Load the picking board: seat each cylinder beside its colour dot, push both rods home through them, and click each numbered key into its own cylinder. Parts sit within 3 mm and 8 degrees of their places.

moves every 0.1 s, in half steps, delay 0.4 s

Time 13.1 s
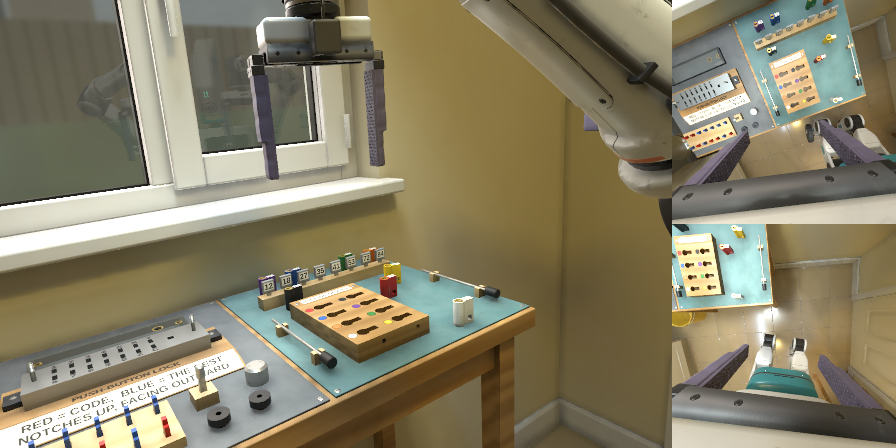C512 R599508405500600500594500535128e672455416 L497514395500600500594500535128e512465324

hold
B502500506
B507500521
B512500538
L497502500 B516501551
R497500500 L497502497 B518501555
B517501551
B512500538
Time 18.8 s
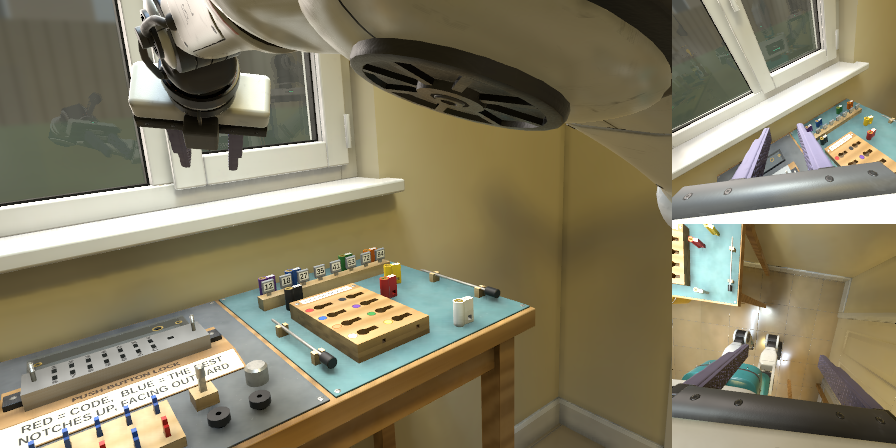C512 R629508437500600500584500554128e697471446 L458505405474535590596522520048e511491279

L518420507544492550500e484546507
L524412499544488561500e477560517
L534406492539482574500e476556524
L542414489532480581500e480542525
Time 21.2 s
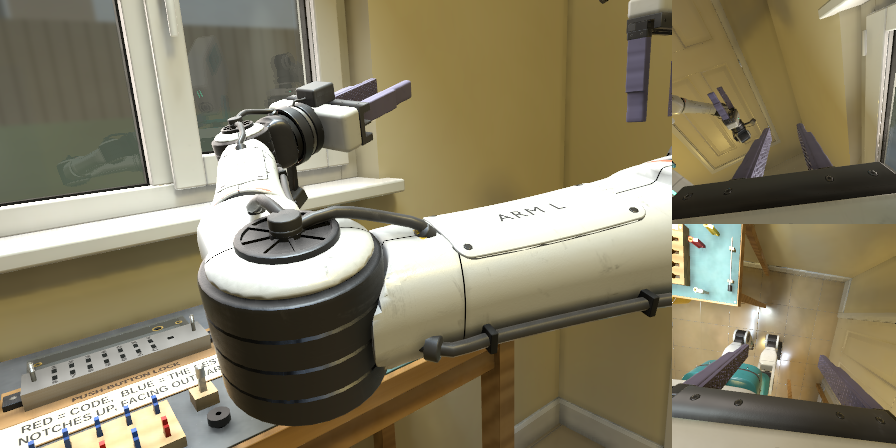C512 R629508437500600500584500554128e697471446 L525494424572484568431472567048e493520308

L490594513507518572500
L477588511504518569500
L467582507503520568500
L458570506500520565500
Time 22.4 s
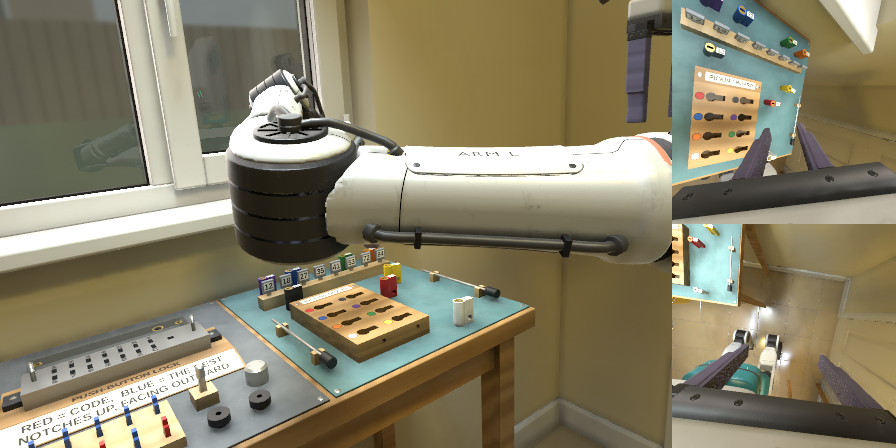C512 R629508437500600500584500554128e697471446 L511545431540583539553444564048e493508332

L448496496493508533500
L452492494493508530500
L459490496493506527500
L465490496493504521500
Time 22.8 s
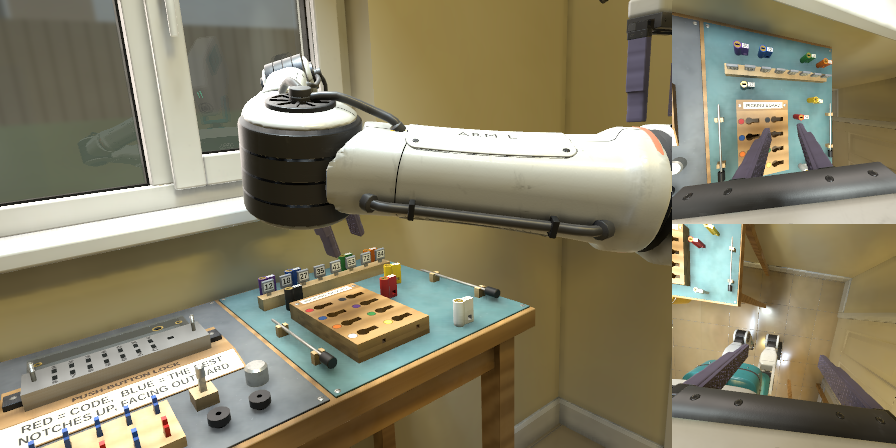C512 R629508437500600500584500554128e697471446 L498547430515594531574469560048e494503337

L470490496494504517500
L475492497496504516500
L482492499497502511500
L490494499499500507500
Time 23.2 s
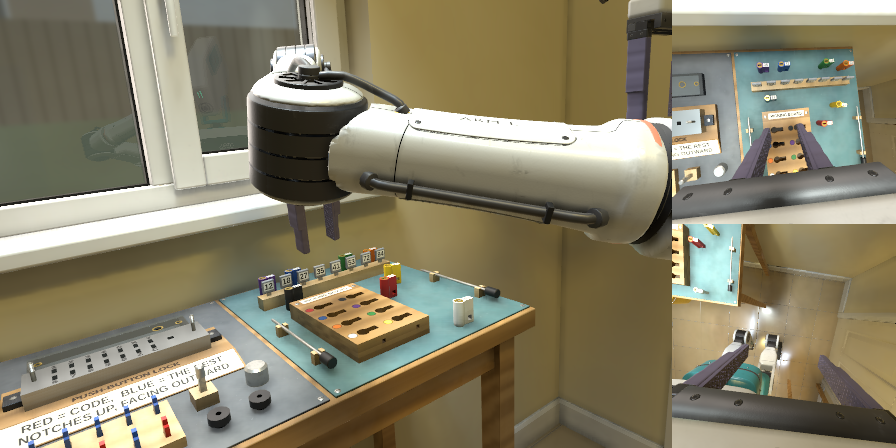C512 R629508437500600500584500554128e697471446 L488545429496597525582489557048e496500340

L493498499499500504500
hold
L500500500
hold
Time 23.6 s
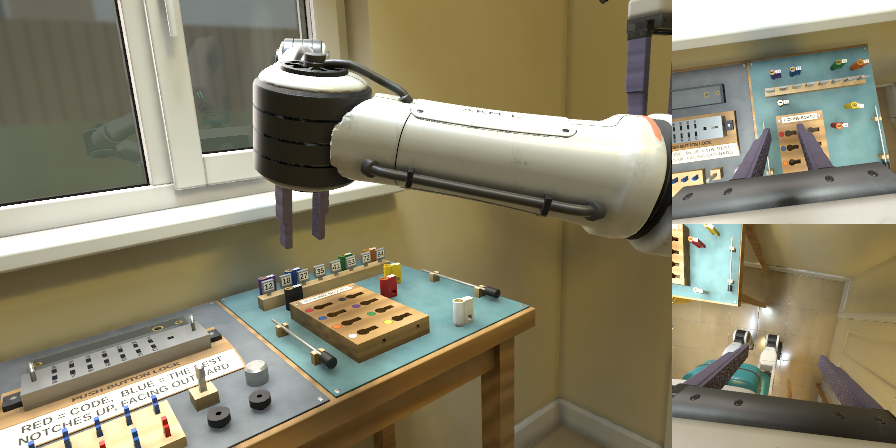C512 R629508437500600500584500554128e697471446 L483544428487597522583498555048e496499341

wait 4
L489536525503498503500
L476574552507498504500
L471590565510496507500
L473584561510496507500
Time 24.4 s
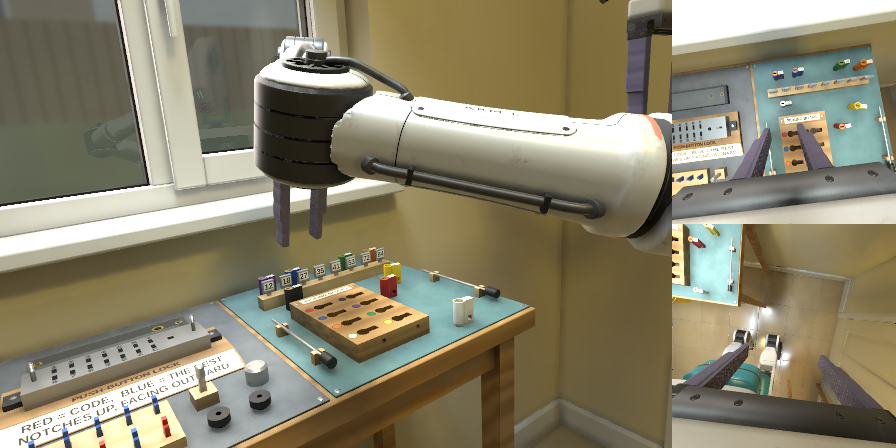C512 R629508437500600500584500554128e697471446 L483543428486597522583500555048e496498341

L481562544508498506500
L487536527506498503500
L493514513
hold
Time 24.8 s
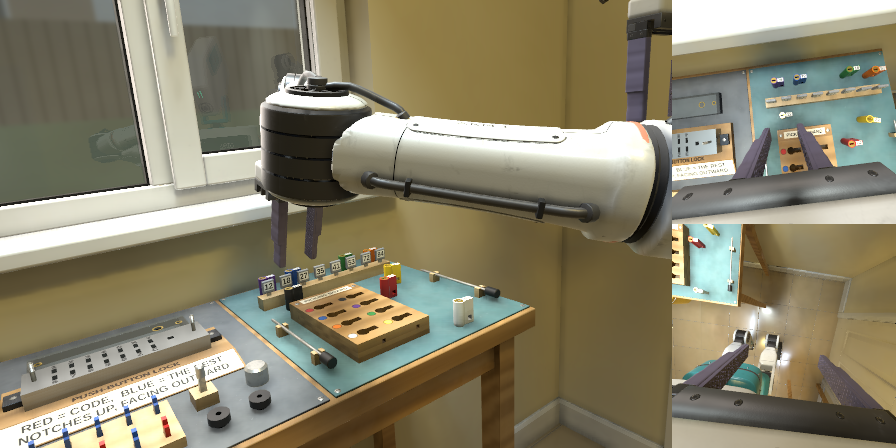C512 R629508437500600500584500554128e697471446 L478558439482595526582500557048e497506348

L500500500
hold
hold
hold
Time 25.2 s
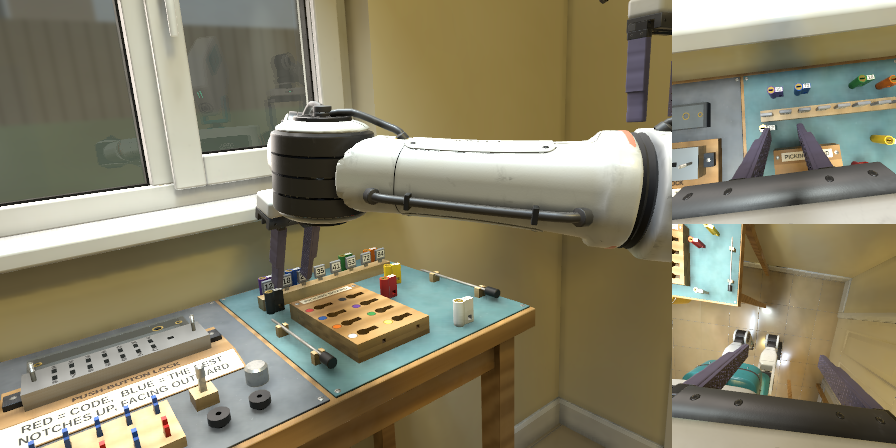C512 R629508437500600500584500554128e697471446 L475565444480594529582500558048e497508350

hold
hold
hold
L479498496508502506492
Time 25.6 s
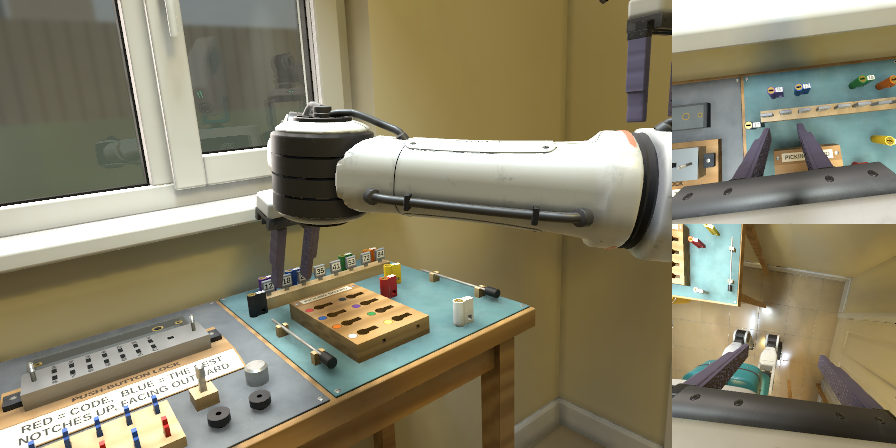C512 R629508437500600500584500554128e697471446 L475565444480594529582500558048e497508350

L456496490517506511500
L442498484524508516500
L439496484528510517500
L451496487523508514500
L469498491513504507500
L486498497506502503500
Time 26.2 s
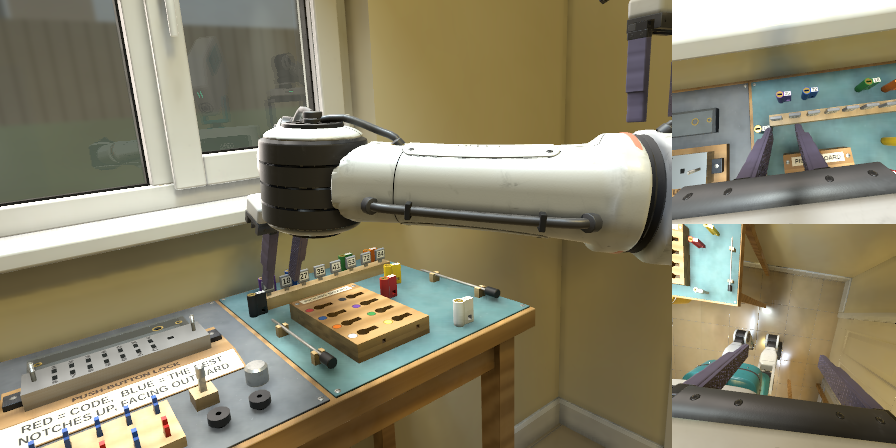C512 R629508437500600500584500554128e697471446 L467565442474588540584500555040e494510340

hold
L500500500
hold
hold
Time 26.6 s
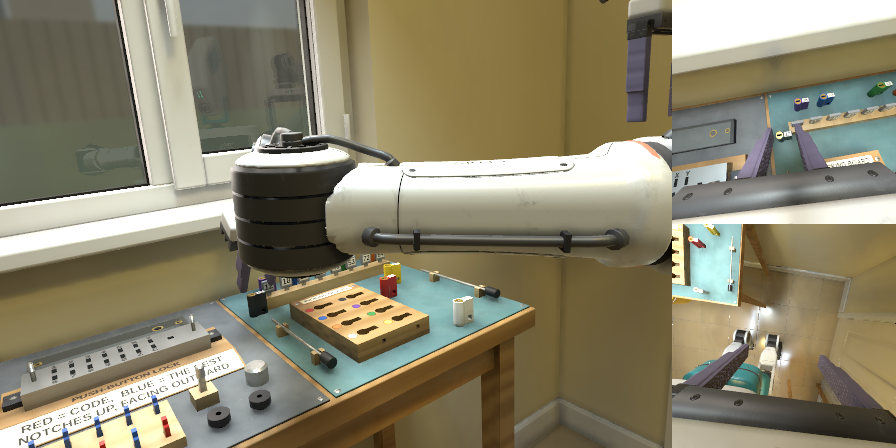C512 R629508437500600500584500554128e697471446 L460564440470581551586500551040e493513331

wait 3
L500506500500502500500
L500514500500504500500
L499530499500504500500
L499538499
L500526500
hold
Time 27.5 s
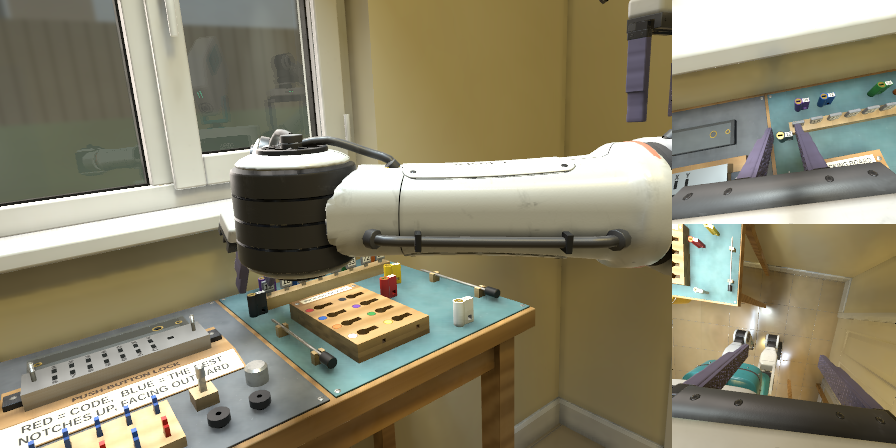C512 R629508437500600500584500554128e697471446 L460566440471581551587500550040e492513331

L500500500
hold
L499500499500500500460
hold
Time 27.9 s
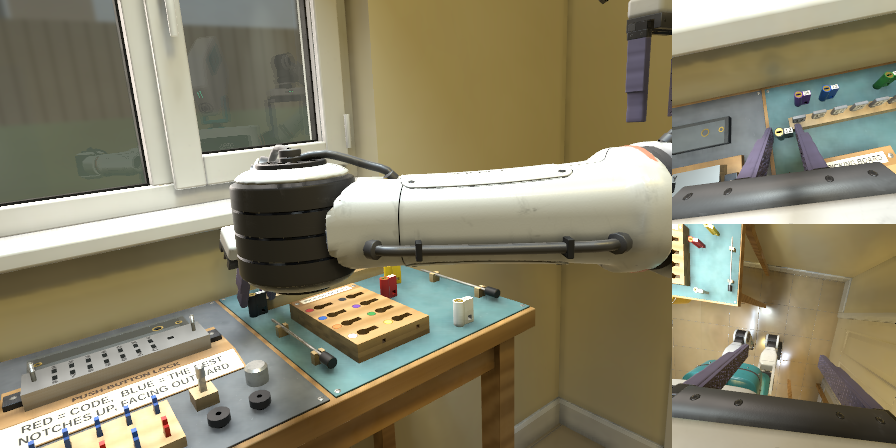C512 R629508437500600500584500554128e697471446 L460571440471581551587500549040e492515331

hold
hold
hold
hold
L500496500
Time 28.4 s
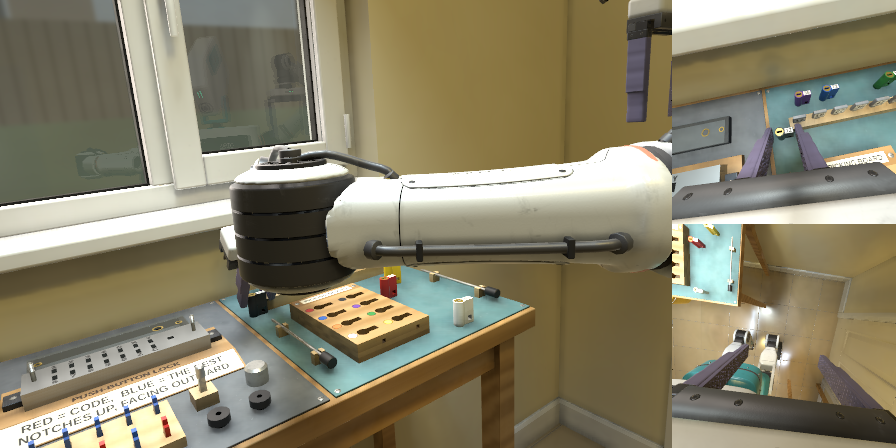C512 R629508437500600500584500554128e697471446 L460571439471581551587500549040e492515331

L500480500
L503460500
L516450499
L534450497499498501500
L565460495497496503500
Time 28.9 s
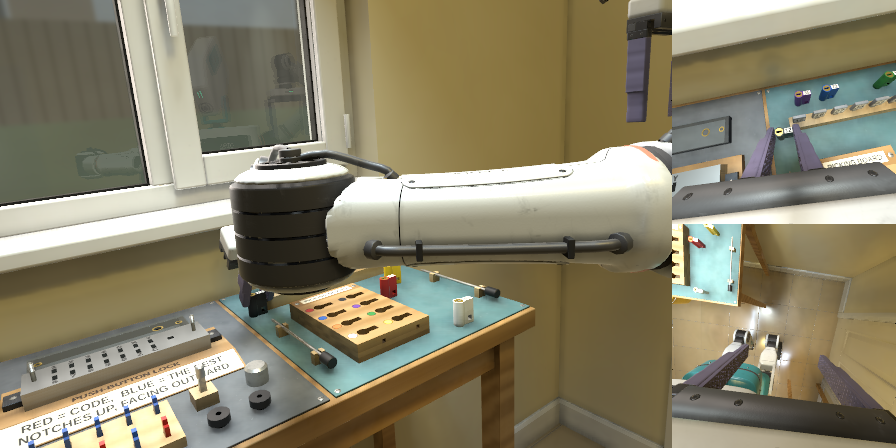C512 R629508437500600500584500554128e697471446 L460571439471581551587500549033e492515331

L595476493499496504500
L608494492500494503500e501482501
L609506490499494501500e501488510
L609516490497496500500e503496523
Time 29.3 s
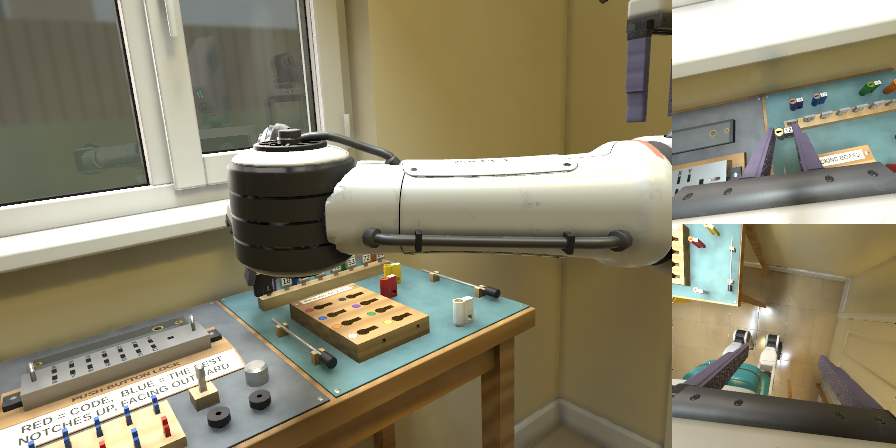C512 R629508437500600500584500554128e697471446 L468559439470581550586501550033e492511330

L603520490497496500500e504498530
L575516493
L544510496
L520506497500500500500
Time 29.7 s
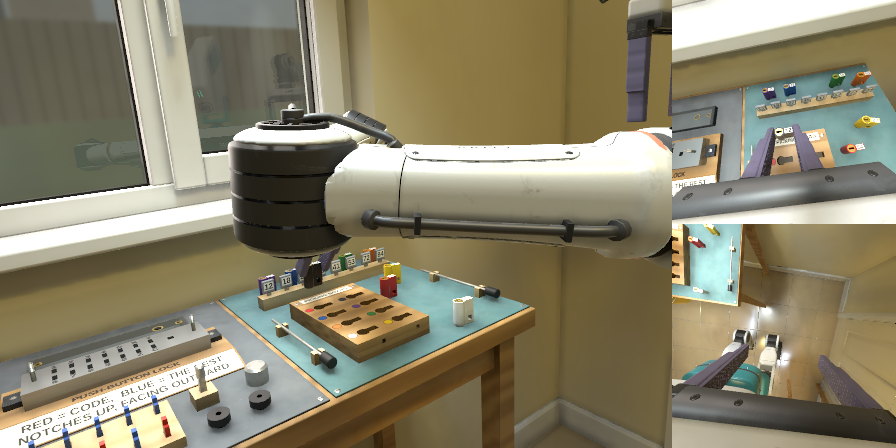C512 R629508437500600500584500554128e697471446 L488559437466581548584504554033e493509331

hold
hold
hold
hold
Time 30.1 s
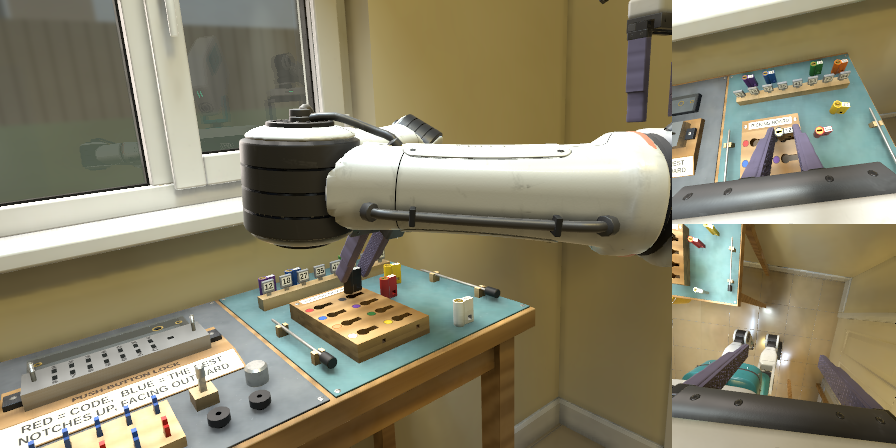C512 R629508437500600500584500554128e697471446 L503563436465581547583504555033e493509336

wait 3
L500504500500502500500
L500524500
L499540499
L501538496500500494500
L499538496499500490500
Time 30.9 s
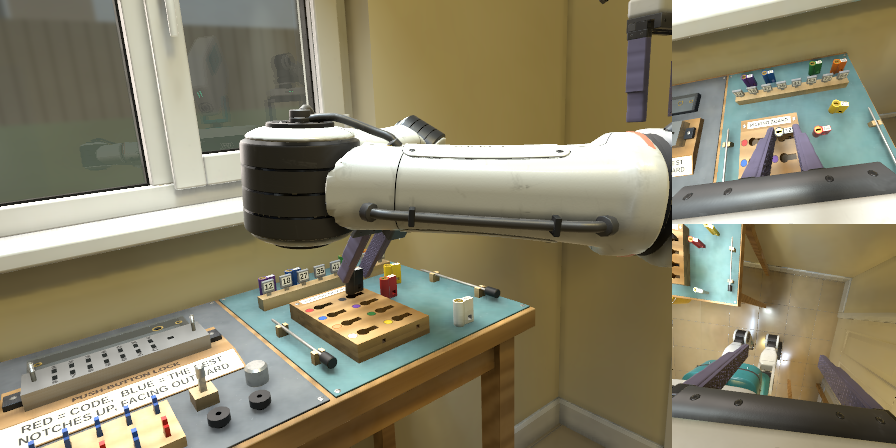C512 R629508437500600500584500554128e697471446 L503563436465581547584504555033e493509336

L499532499497500492500
hold
hold
hold
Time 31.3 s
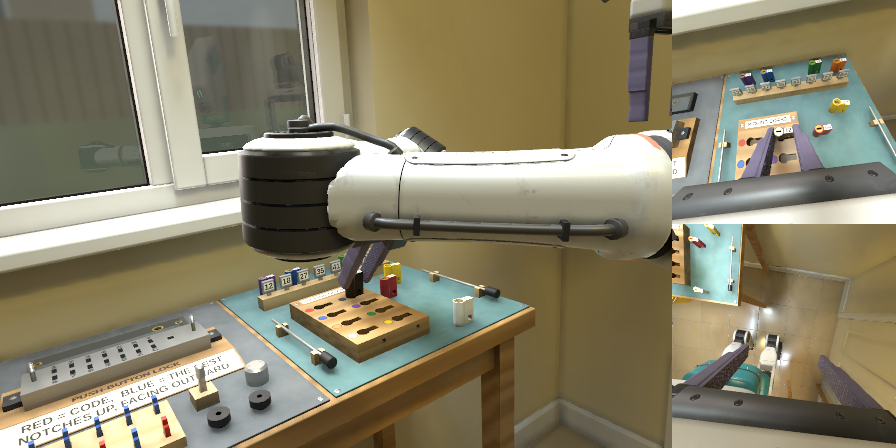C512 R629508436500600500584500554128e697471446 L503565436467579551584500554033e493511333

L501510499492500500500
L501492499489500503500
L501484499492500503500
L500480500
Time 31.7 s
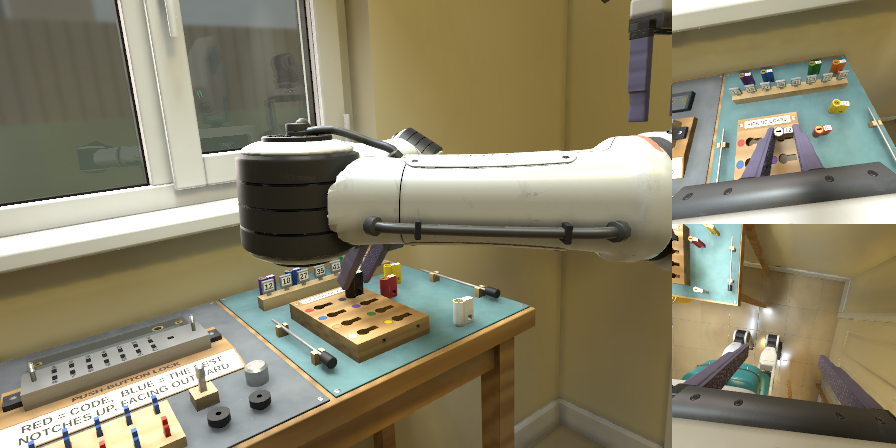C512 R629508436500600500584500554128e697471446 L503565436467579552584500554033e493511333

L501488499
hold
hold
hold
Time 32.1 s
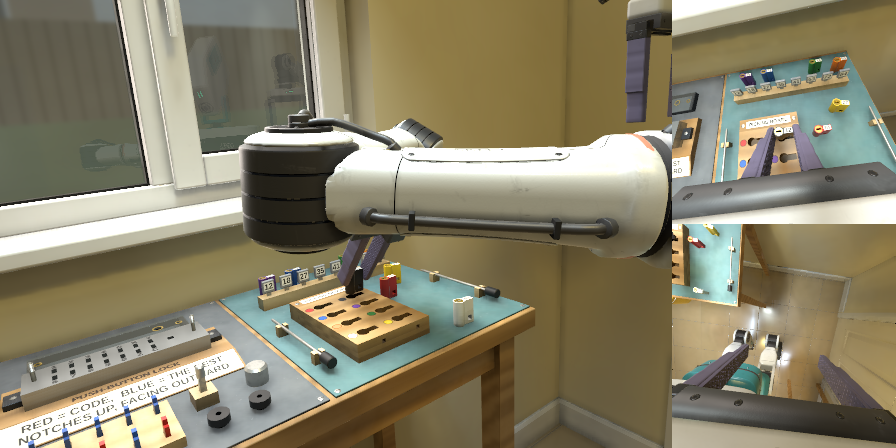C512 R629508437500600500584500554128e697471446 L503563436465581547584504554033e493510336

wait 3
L501502496497502500500
L503506494493506499500
L501524496
L501540499
L499534499503500497500
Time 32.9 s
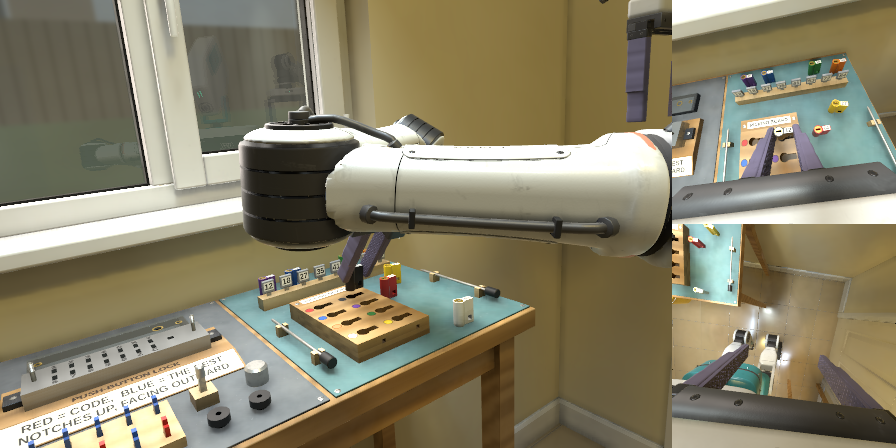C512 R629508437500600500584500554128e697471446 L503562435466581547584504554033e493509336

L500532494500500492500
L500532494497500492500
hold
hold
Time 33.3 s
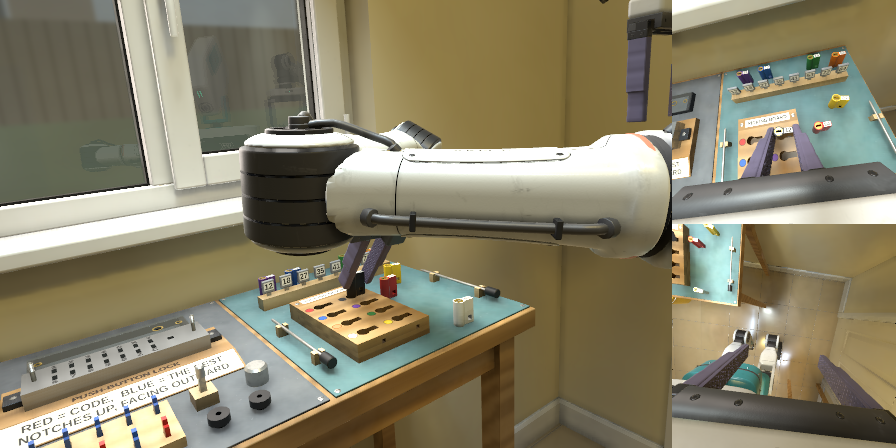C512 R629508437500600500584500554128e697471446 L503565435467582547585505552033e493510336

hold
L503510494490500501500
L504492496487500504500
L503484497
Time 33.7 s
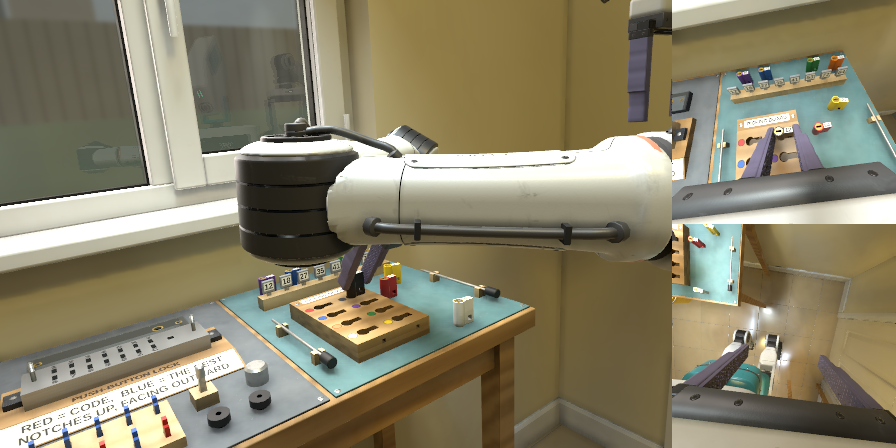C512 R629508437500600500584500554128e697471446 L503565435469581550585501552033e493511333

L500480500
L500488500
hold
hold
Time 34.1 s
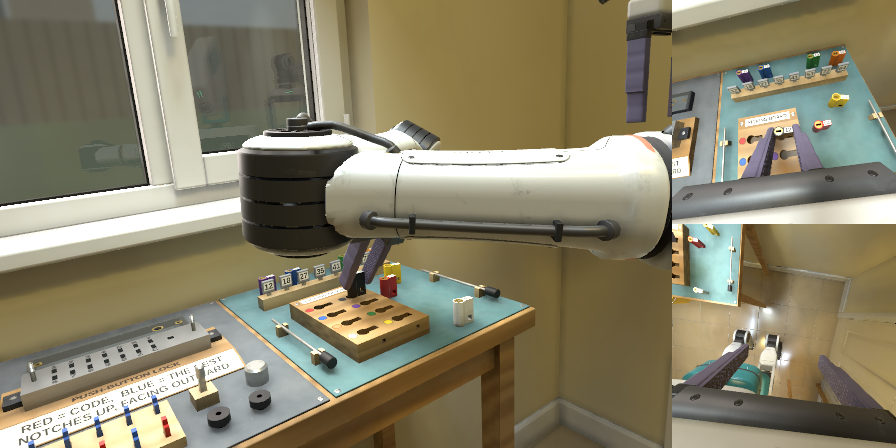C512 R629508437500600500584500554128e697471446 L503565435468583546586505552033e493510335

hold
hold
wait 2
L537486500504498501500
L575478502510494501500
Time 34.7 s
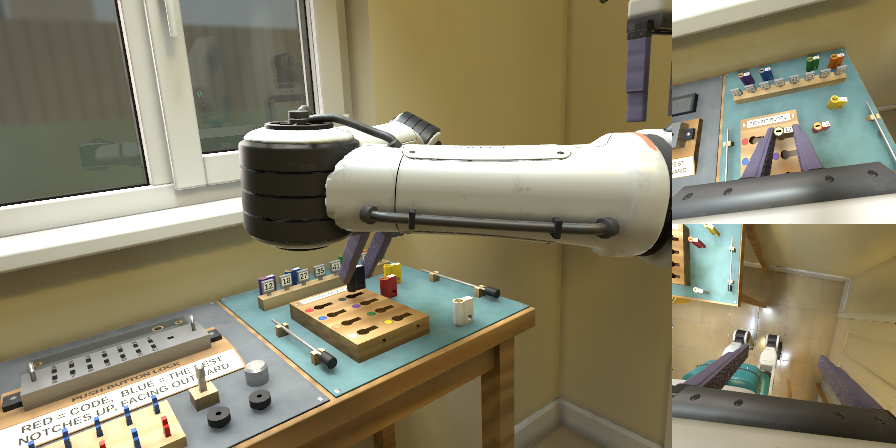C512 R629508437500600500584500554128e697471446 L503563435467583546585505552033e493509336

L593502503511494503500e510490544
L588536503513494501500e513508550
L561544502508496500500
L533538502504498499500
L511530500
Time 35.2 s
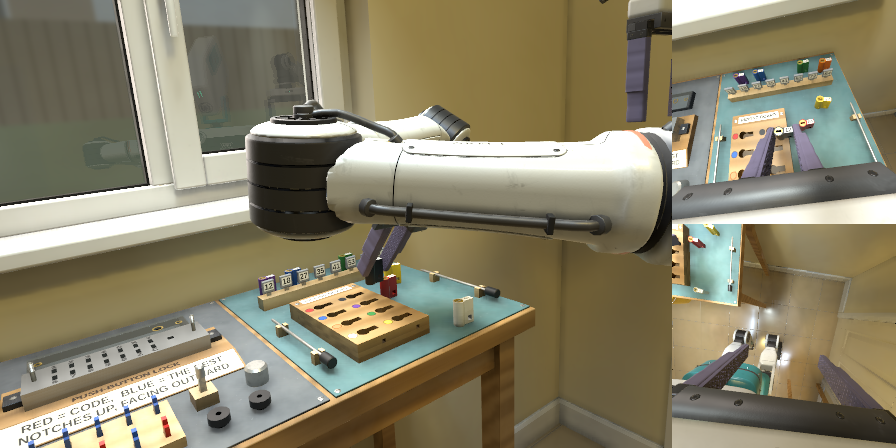C512 R629508437500600500584500554128e697471446 L517561435465580549584503555033e495507342

L504524499
L501518499
L500512500
hold
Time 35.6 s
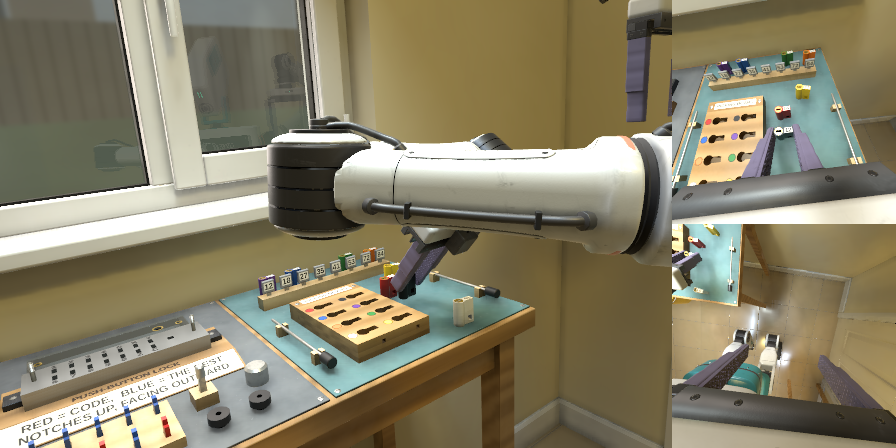C512 R629508437500600500584500554128e697471446 L525570436463577552582501557033e496511348

hold
hold
L500502500500500500515
hold
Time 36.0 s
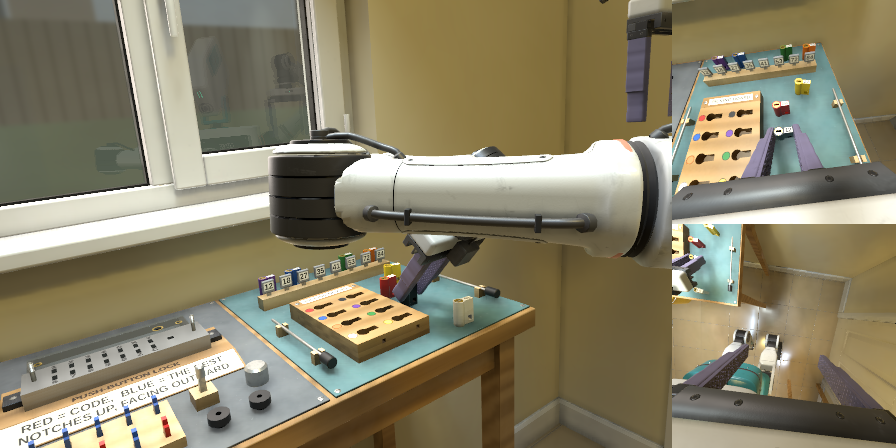C512 R629508437500600500584500554128e697471446 L525572435464577552582501557033e496513348

hold
hold
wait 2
L500494500493500496500
L499486501480500489500
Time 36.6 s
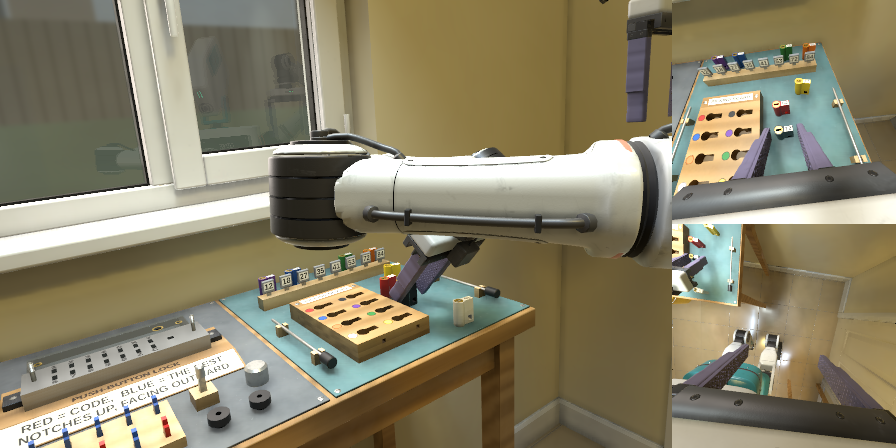C512 R629508437500600500584500554128e697471446 L525573435464577552582501557048e496513348

L499482501472502480500
L499482501469502477500
L499484501469502477500
L500484503468502479500
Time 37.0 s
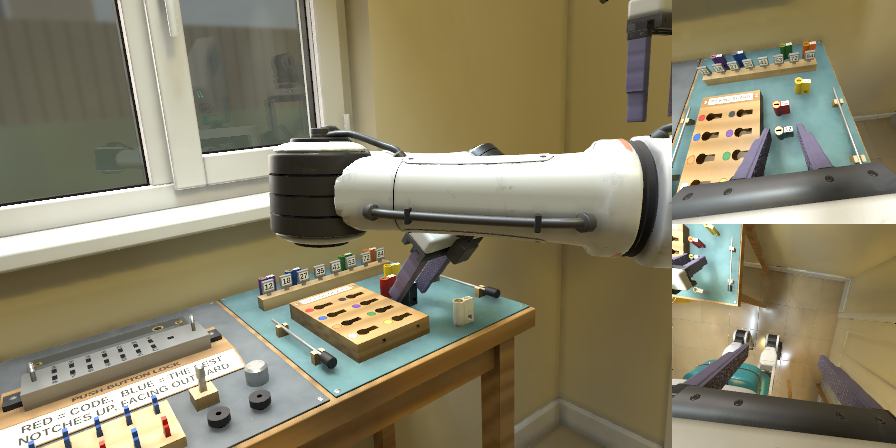C512 R629508437500600500584500554128e697471446 L525572435465580549582501557048e496512348

L501486501473500482500
L501488501483500489500
L500492500492500494500
hold
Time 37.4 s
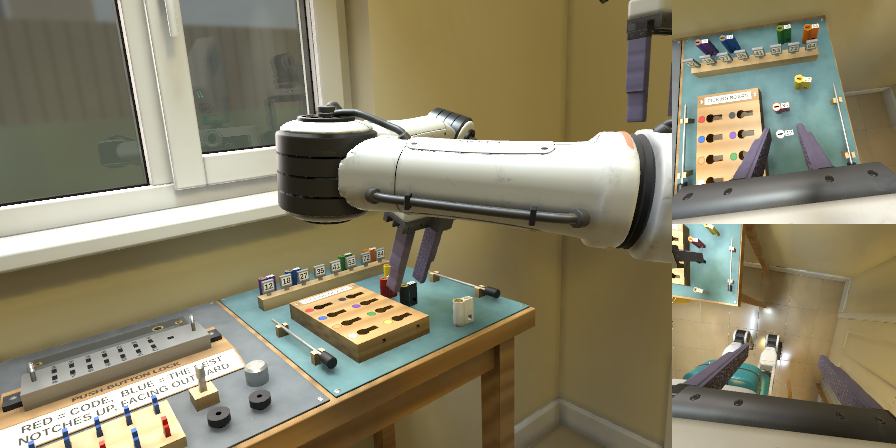C512 R629508437500600500584500554128e697471446 L525568436483595525583501555048e499507354

hold
hold
hold
hold
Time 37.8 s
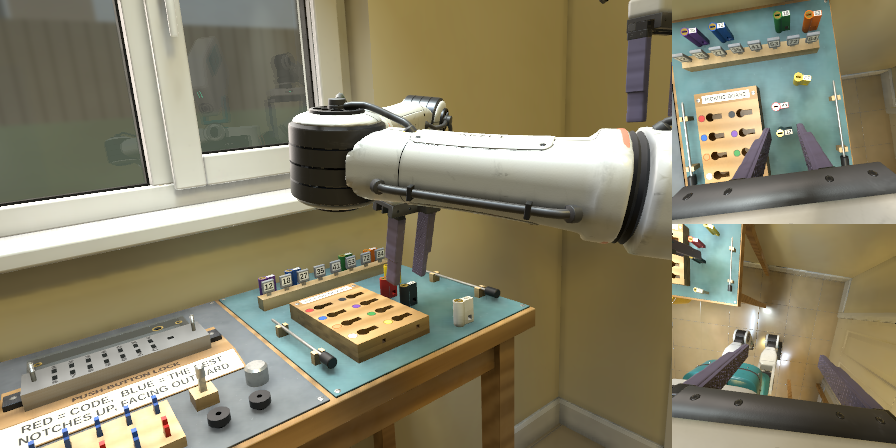C512 R629508437500600500584500554128e697471446 L525566436489598517583500555048e501506357

hold
L499506499
L499514499500498500500
L500524500
L500530500
L501522499
L500508500
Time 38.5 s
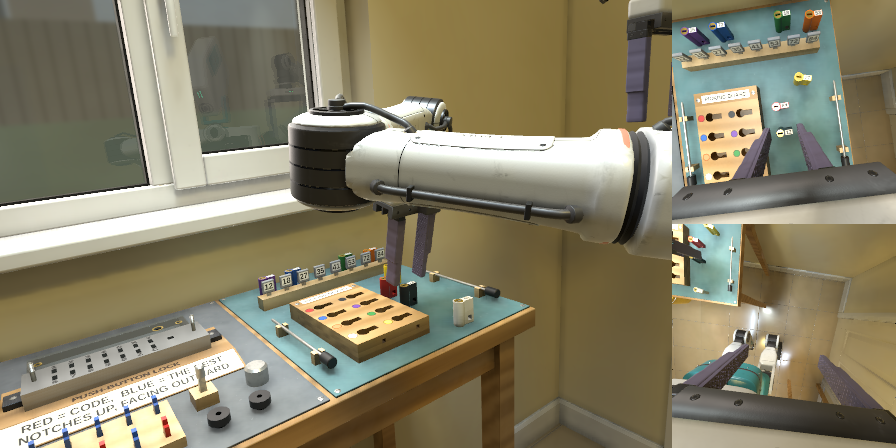C512 R629508437500600500584500554128e697471446 L525567436488598517583500556048e500507357

L500500500
hold
L500500500500500500460
L500500500500500500460
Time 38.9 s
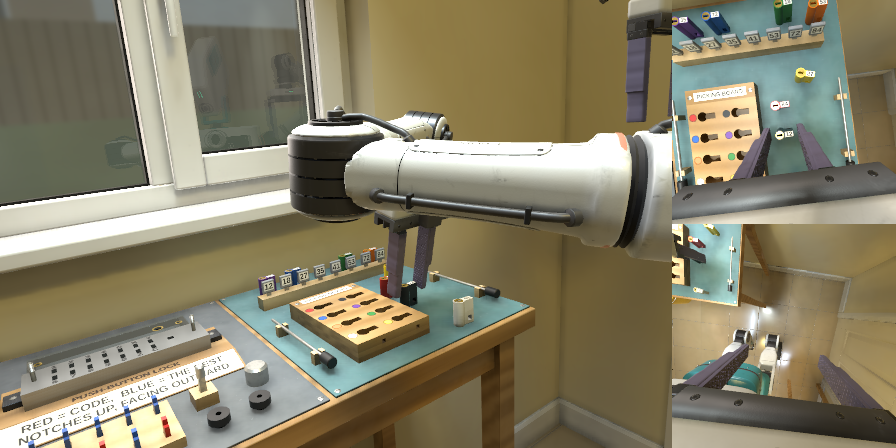C512 R629508437500600500584500554128e697471446 L525571436488598517583500556048e500509357

L500500500500500500460
L500500500500500500464
L497492500
L477460500499500501500
L453428501499500504500
L424438500499502504500
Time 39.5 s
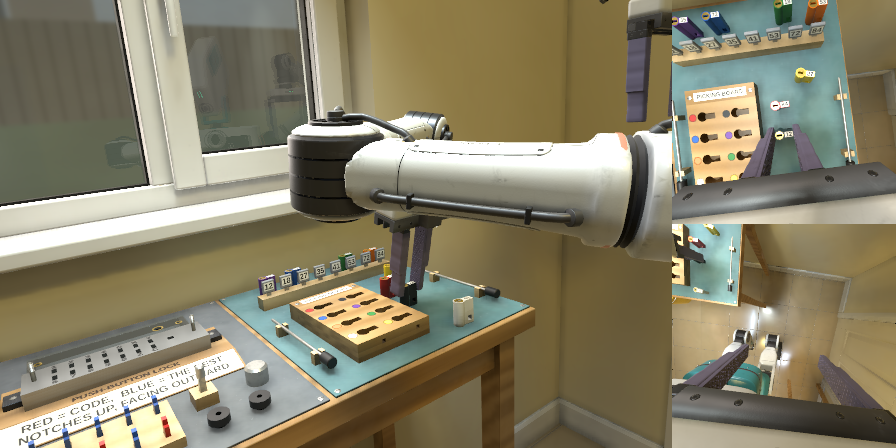C512 R629508437500600500584500554128e697471446 L525572436488598517583500556033e500509357

L407468500499502504500
L418502500497502503500
L445520501
L473518501500500503500
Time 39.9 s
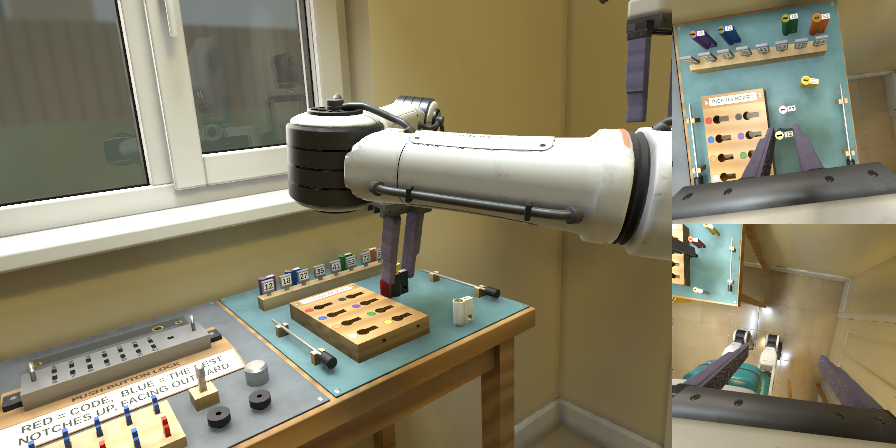C512 R629508437500600500584500554128e697471446 L518562436487598517583502556033e500505355

L492506500
hold
hold
hold
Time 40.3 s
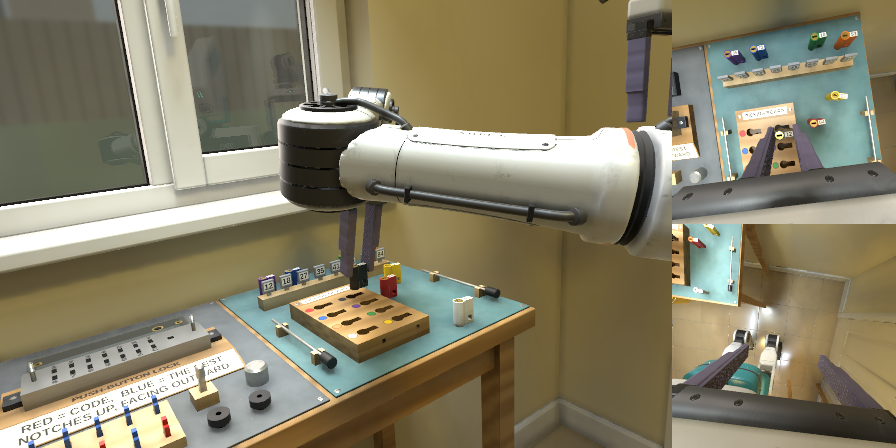C512 R629508437500600500584500554128e697471446 L503562436486598515584504554033e499506353

hold
L503500500
hold
hold
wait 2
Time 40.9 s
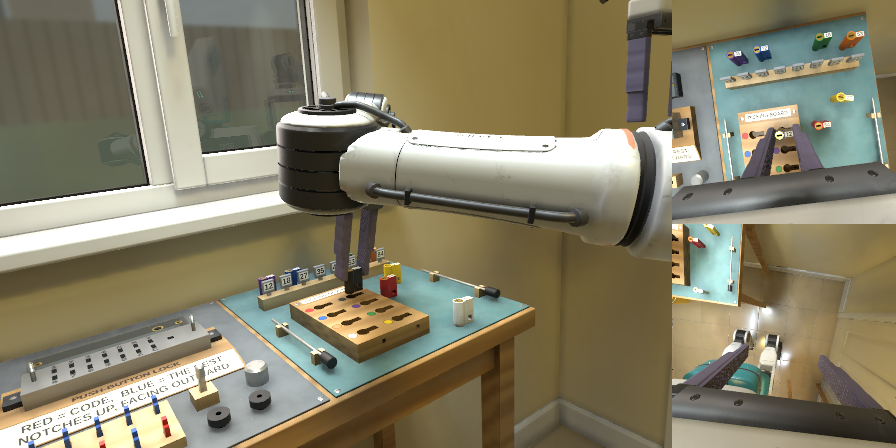C512 R629508437500600500584500554128e697471446 L502563436485598515584504555033e498506352

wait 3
L503504500
L503522500
L500540500500502500500
L499534499501502496500
L500522497503500492500e493506484
hold
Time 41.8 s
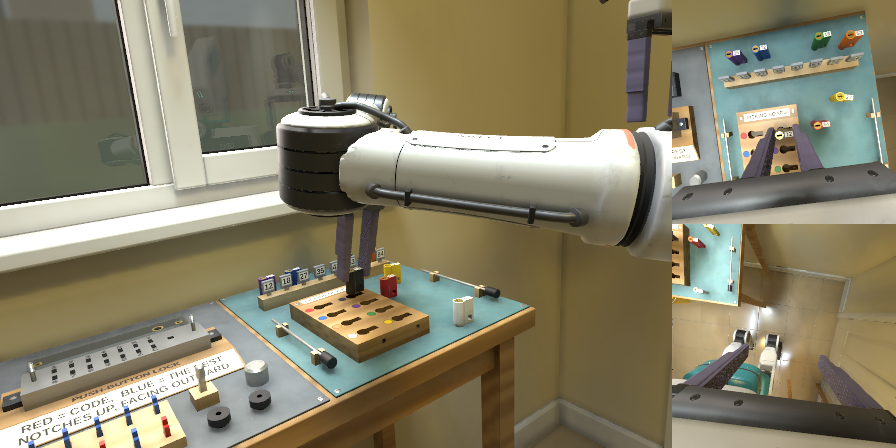C512 R629508437500600500584500554128e697471446 L503565436485598515584504555033e498507352

L500498500501500499500
L500498500
hold
hold
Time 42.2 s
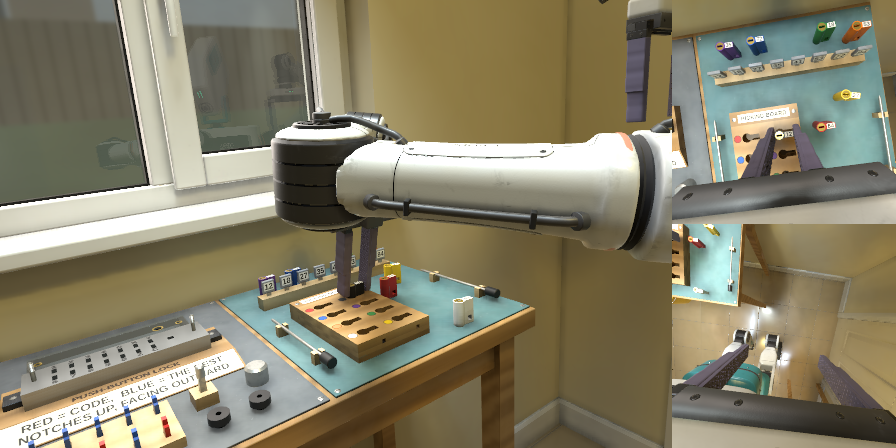C512 R629508437500600500584500554128e697471446 L503570436488598517584500554033e497509350

hold
L500498500500500500515
hold
hold
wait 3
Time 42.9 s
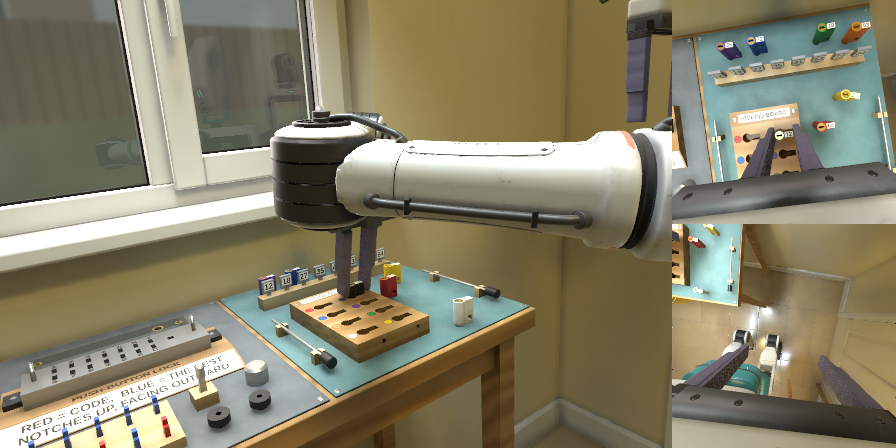C512 R629508437500600500584500554128e697471446 L503570436489598517584500554033e497509350

L500490500
L500472500
L511462506
L527466516500498500500
